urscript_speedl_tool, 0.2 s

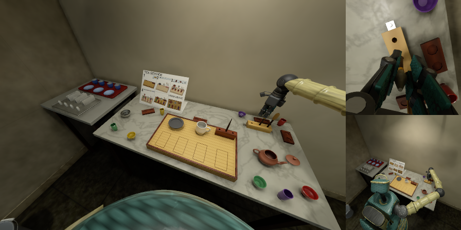R 624 520 588, 0 100 1, 84 0 54, 19. Base. Camera 653, 0 67 74, 100 0 0

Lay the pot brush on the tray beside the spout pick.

speedl(in_tool([0.001, -0.002, -0.062, 0.00, 0.00, 0.00]), a=5)
rq_move(230)
set_base([0.000, 0.000, 0.00])
